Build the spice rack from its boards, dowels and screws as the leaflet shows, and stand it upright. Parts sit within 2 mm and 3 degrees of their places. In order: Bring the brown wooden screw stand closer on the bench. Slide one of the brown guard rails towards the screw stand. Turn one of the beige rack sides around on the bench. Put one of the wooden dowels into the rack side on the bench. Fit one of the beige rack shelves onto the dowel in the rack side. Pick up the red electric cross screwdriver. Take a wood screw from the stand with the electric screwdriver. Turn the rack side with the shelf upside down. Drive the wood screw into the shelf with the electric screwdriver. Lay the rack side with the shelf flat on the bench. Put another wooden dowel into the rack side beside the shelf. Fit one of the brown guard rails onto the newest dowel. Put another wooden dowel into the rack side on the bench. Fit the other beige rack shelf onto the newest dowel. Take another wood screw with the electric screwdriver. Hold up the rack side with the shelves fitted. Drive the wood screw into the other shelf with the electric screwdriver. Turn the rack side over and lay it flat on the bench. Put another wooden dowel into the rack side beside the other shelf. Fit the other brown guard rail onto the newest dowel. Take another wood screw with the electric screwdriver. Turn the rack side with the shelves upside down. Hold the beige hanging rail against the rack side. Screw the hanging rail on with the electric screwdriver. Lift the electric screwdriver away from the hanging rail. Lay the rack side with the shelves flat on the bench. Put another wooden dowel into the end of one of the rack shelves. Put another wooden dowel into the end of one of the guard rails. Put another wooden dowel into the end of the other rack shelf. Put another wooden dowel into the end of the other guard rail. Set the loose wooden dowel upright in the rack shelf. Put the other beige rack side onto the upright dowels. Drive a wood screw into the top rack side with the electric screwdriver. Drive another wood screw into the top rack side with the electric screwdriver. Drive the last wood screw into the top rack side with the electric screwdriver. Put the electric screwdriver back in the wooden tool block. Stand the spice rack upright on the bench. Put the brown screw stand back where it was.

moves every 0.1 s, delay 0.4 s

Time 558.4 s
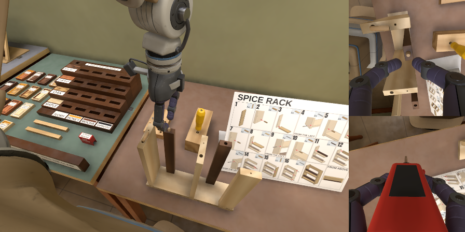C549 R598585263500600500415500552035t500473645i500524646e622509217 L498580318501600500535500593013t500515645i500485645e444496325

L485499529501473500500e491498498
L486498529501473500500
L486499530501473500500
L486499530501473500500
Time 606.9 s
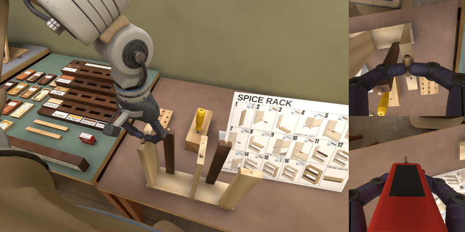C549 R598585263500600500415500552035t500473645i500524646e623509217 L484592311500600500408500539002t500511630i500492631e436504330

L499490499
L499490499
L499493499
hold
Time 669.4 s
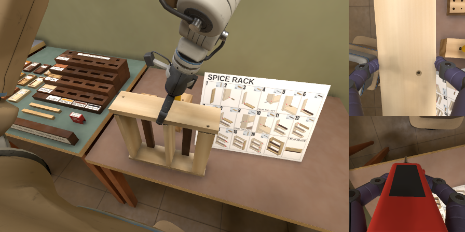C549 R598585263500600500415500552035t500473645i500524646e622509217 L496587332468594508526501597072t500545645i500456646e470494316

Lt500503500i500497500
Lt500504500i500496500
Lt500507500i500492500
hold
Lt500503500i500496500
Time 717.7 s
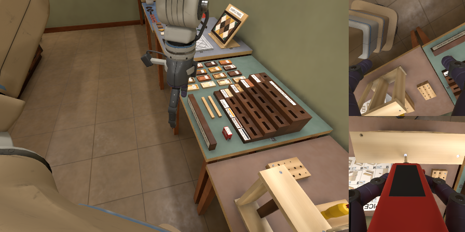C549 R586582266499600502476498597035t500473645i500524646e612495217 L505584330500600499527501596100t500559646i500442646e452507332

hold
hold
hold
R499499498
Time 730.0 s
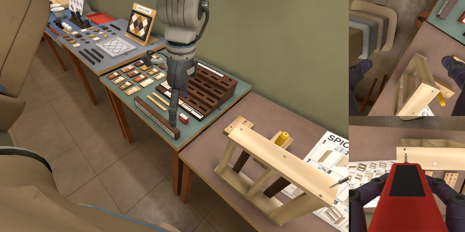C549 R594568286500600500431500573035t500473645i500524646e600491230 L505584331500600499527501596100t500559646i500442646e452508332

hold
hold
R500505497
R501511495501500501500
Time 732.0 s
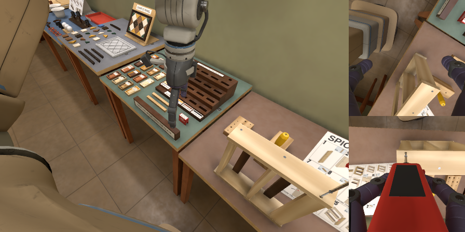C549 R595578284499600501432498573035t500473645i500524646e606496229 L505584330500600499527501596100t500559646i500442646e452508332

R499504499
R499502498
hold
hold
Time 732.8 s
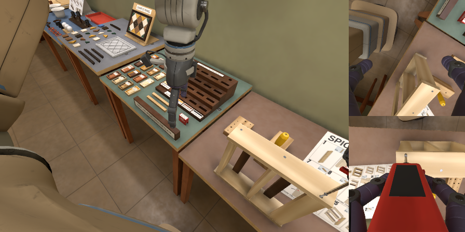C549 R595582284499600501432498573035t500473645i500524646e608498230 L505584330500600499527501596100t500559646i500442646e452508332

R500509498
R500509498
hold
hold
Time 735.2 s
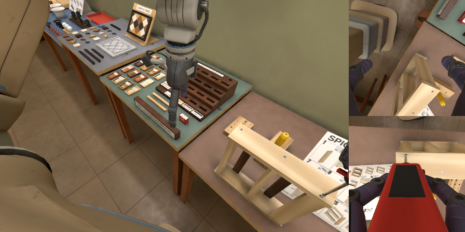C549 R595584285499600501431499573035t500473645i500524645e609500232 L505584330500600499527501596100t500559646i500442646e452508332

R500510498
R500512499
R500512499
hold
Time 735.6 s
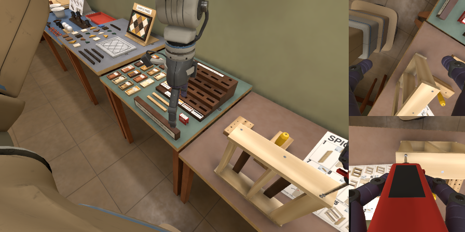C549 R595585285499600501431499573035t500473645i500524645e609500232 L505584331500600499527501596100t500559646i500442646e452508332

hold
R500512498
hold
hold
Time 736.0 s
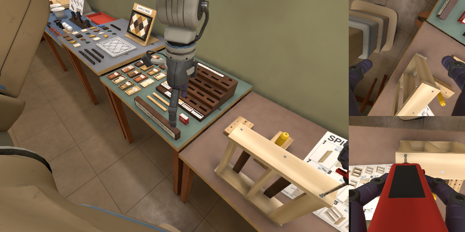C549 R595585285499600501431499573035t500473645i500524645e609500233 L505584331500600499527501596100t500559646i500442646e453508333

hold
R500511498
R500511498
R500511498
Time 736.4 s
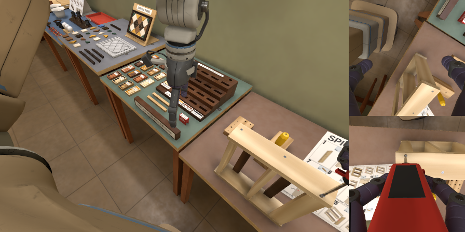C549 R595585285500600501431499572035t500473645i500524645e609500233 L505584331500600499527501596100t500559646i500442646e453508333

R500511498
R500511498
hold
R501511498
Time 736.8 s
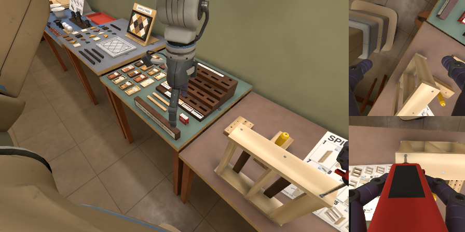C549 R595586285500600501431499572035t500473645i500524645e609501233 L505584331500600499527501596100t500559646i500442646e453508333

hold
R500511498
R500511498
hold
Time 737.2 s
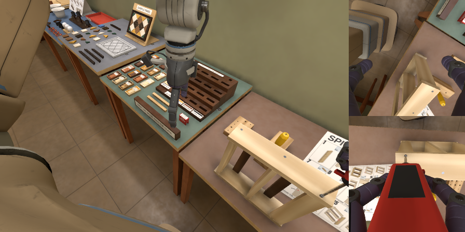C549 R595586285500600501431499572035t500473645i500524645e609501233 L505584331500600499527501596100t500559646i500442646e453508333

R500511498
hold
R500511498
hold
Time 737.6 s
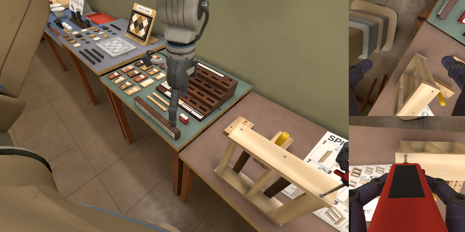C549 R595586285499600501431499572035t500473645i500524645e609501233 L505584331500600499527501596100t500559646i500442646e453508333

hold
hold
hold
hold
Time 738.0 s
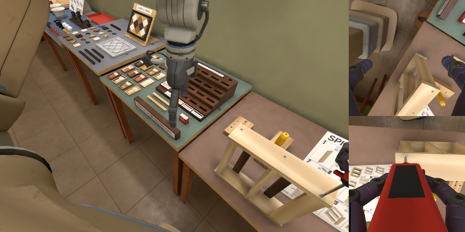C549 R595587285500600501431499572035t500473645i500524645e609501233 L505584331500600499527501596100t500559646i500442646e453508333

hold
R500510498
hold
R500511498
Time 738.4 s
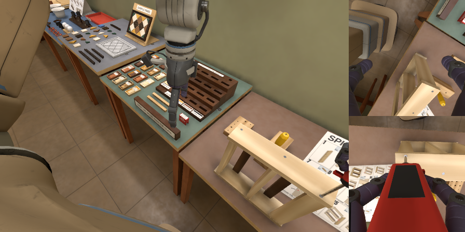C549 R595587285499600501431499572035t500473645i500524645e609501233 L505584331500600499527501596100t500559646i500442646e453508333

R501512498
hold
hold
R500500498
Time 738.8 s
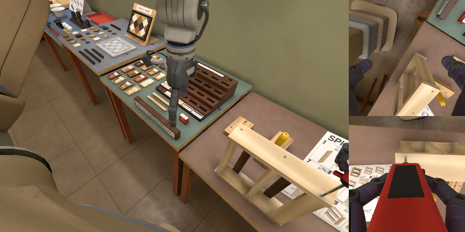C549 R595587285500600501430499572035t500473645i500524645e609501233 L505584331500600499527501596100t500559646i500442646e453508333

R500489498e497494497
R500480499e494489495
R499475498
R498482497
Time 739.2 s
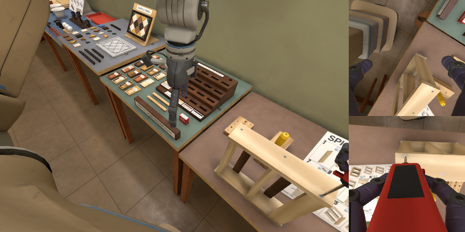C549 R595587285499600500430499572035t500473645i500524646e609501233 L505584331500600499527501596100t500559646i500442646e453508333

hold
hold
hold
hold
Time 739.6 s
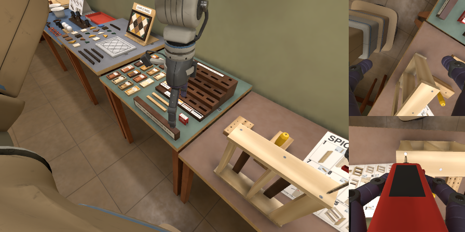C549 R595579284499600501432498573035t500473645i500524646e607497230 L505584330500600499527501596100t500559646i500442646e452507332

hold
B501498503
B505492513
B510484528
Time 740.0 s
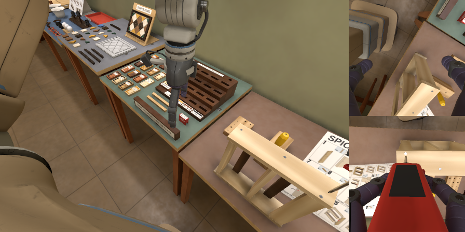C549 R595579284499600501432498573035t500473645i500524646e607497230 L505584330500600499527501596100t500559646i500442646e452508332

B516475543
B520469553
B525464563
B527460570
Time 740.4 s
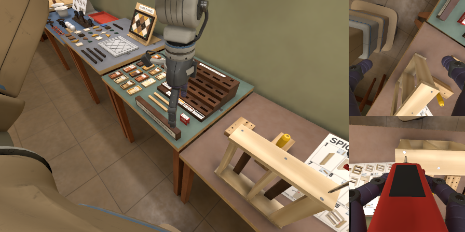C549 R595579285499600501432498573035t500473645i500524646e608497230 L505584330501600499527501596100t500559646i500442646e453508332

B529458574
B529458575
B528460570
B524464563
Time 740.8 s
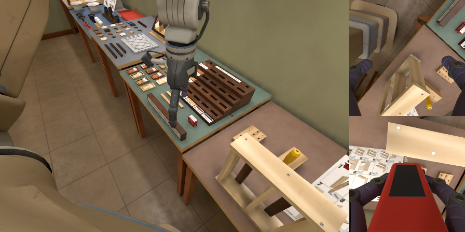C549 R595580285498600501432498573035t500473645i500524646e607497231 L505584331500600499527501596100t500559646i500442646e452508332

B521468556
B516475543
B512482530
B506491515
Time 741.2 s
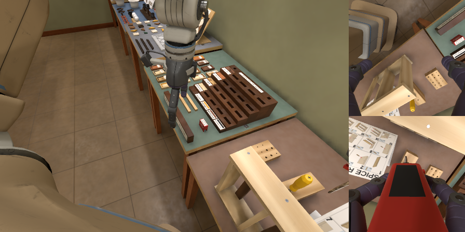C549 R595580284498600501432498573035t500473645i500524646e606497230 L505584330500600499527501596100t500559646i500442646e451508332

hold
hold
hold
hold
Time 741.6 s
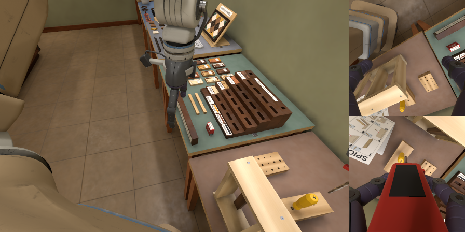C549 R594580284498600501432498573035t500473645i500524646e605497230 L504584330500600499527501596100t500559646i500442646e450507332

R501499499
hold
hold
hold
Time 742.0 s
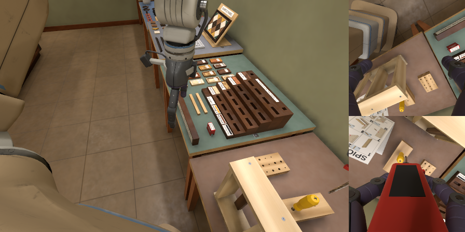C549 R595579284499600501432498573035t500473645i500524646e607497230 L505584330500600499527501596100t500559646i500442646e452508332

R509498501500506500500
R521498505500513500500
R533499508500519500500
R540504510500524499500
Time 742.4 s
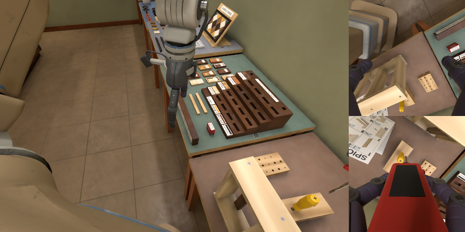C549 R595579284499600501432498573035t500473645i500524646e607497230 L505584330500600499527501596100t500559646i500442646e452508332

R539521509501524499500
R533540507501520499500
R524552504500514499500
R517558503500511499500
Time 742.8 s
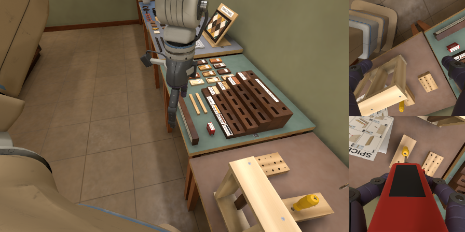C549 R608580288499600501453498588035t500473645i500524646e608500232 L505584330500600499527501596100t500559646i500442646e452508332

R514561502501509499500
R512560502501509499500e512548510
R512559501501508499500
R511554501501508499500
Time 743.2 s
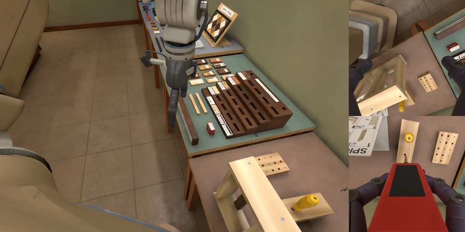C549 R620602291499600501475499597035t500473645i500524646e614514237 L505584330500600499527501596100t500559646i500442646e451508332

R508541501501506500500
R505528500501504500500
R501512500
R499502499
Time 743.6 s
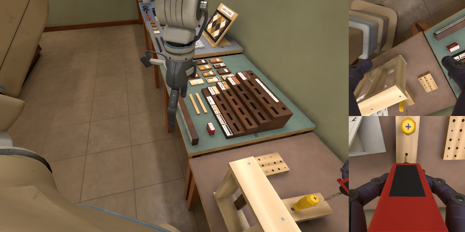C549 R625627292500600501488499599035t500473645i500524646e617533241 L505584330500600499527501596100t500559646i500442646e451508332

hold
hold
hold
hold
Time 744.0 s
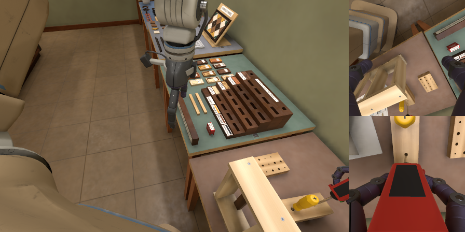C549 R627635292500600502491498600035t500473645i500524646e617539242 L505584330500600499527501596100t500559646i500442646e451508332

R498497500
hold
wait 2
R500504499
R500510499
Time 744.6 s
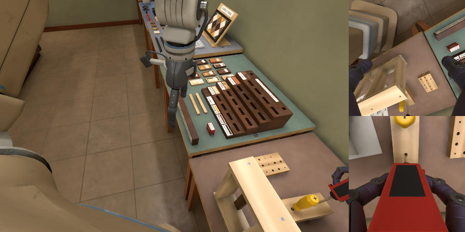C549 R627635293500600502491498600035t500473645i500524646e617539243 L505584330500600499527501596100t500559646i500442646e451508332

R500513499
R499513499
R499516498
R498520498500500500500e493524506
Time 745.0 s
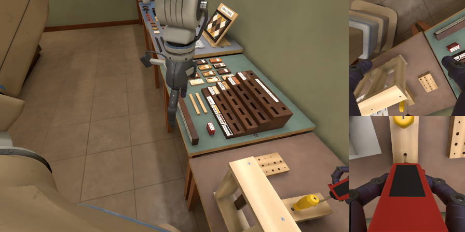C549 R627637293500600502491498600035t500473645i500524646e617541243 L505584330500600499527501596100t500559646i500442646e452508332

R498522499e492526508
R499523498e491522509
R499516499
R499510499
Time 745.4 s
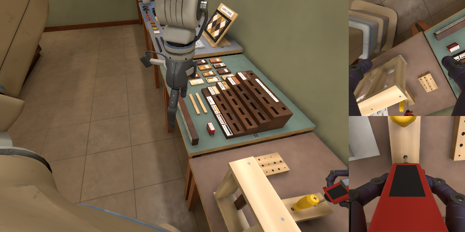C549 R628645293500600502491498600035t500473645i500524646e615548245 L505584330500600499527501596100t500559646i500442646e452507332

R498504498
hold
hold
hold
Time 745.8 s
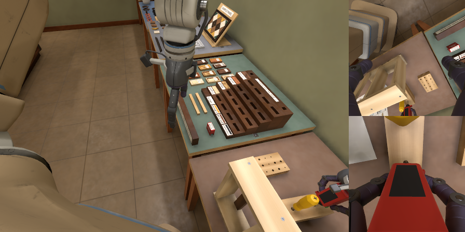C549 R628654293500600501491498600035t500473645i500524646e613554246 L505584330500600499527501596100t500559646i500442646e451507332

R499498499t500522492i500469487
Rt500501500i500499500
Rt500498500i500502500
Rt500496500i500504500
Rt500490500i500512500
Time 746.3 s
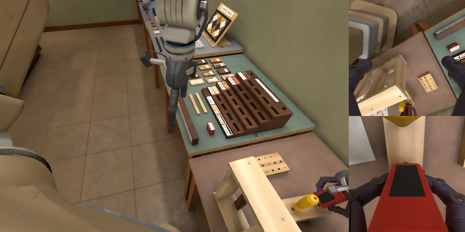C549 R628655293500600502491498600035t500473645i500524646e613555247 L505584330500600499527501596100t500559646i500442646e451507332

Rt500487500i500514500
Rt500492500i500511500
Rt500498500i500505500
hold
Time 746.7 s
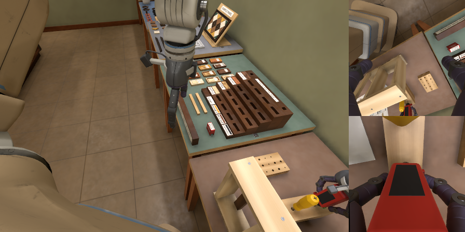C549 R628655293500600502491498600045t500468645i500529646e613555247 L505584330500600499527501596100t500559646i500442646e452508332

Rt500501501
hold
hold
hold
hold
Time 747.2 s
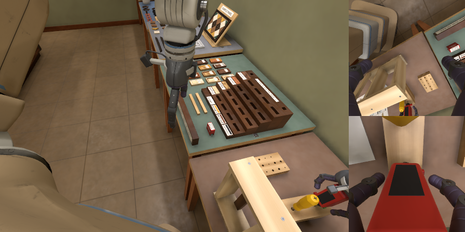C549 R628655293500600502491498600063t500460646i500539646e613555247 L505584330500600499527501596100t500559646i500442646e452507332

R499498497
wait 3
R499487498
R499473498
R499459498
R497449497500499500500
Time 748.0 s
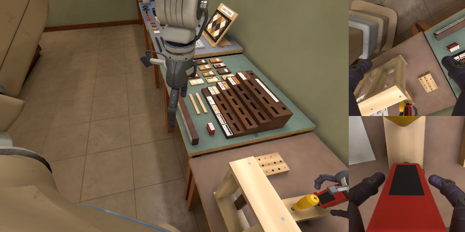C549 R628655293500600502491498600063t500460646i500539646e613555246 L505584330500600499527501596100t500559646i500442646e452507332

R493443493499495500500
R488442487499491500500
R480447480499484501500e508461482
R474450473499478501500
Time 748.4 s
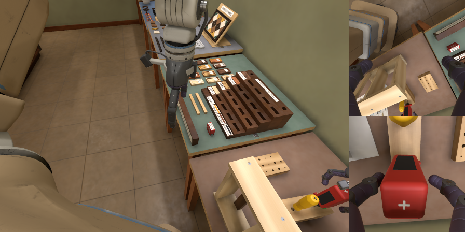C549 R627639292500600503491497600063t500460646i500539646e618544242 L505584330500600499527501596100t500559646i500442646e452507332

R470454470498474500500
R468456469498472500500e500465479
R468457469498472500500e496462479
R468457468498473500500e493461478
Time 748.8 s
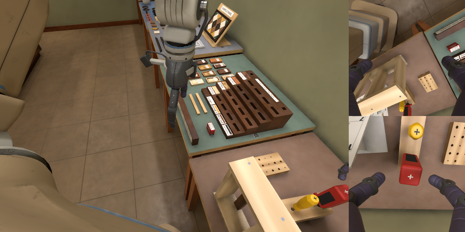C549 R620617285500600502469498595063t500460646i500539646e622527233 L505584330500600499527501596100t500559646i500442646e452508332

R470459470498474501500e491466480
R472463473498476501500e492474482
R478471478499481501500e493481486
R485480485499487501500e493485491
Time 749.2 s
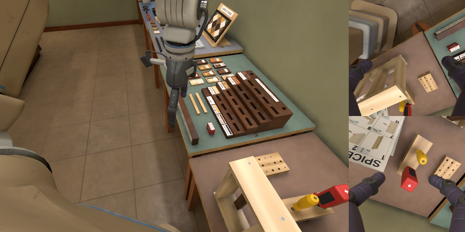C549 R607598273501600502434499575063t500460646i500539646e622511222 L505584330500600499527501596100t500559646i500442646e452508332

R491490492e494491498
R496496497
R499498499499500500500
hold
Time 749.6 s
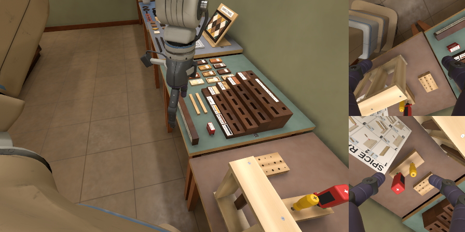C549 R598586264501600501416500554063t500460646i500539646e619502215 L505584330500600499527501596100t500559646i500442646e452508332

hold
R498499499
B499500494
B496500484
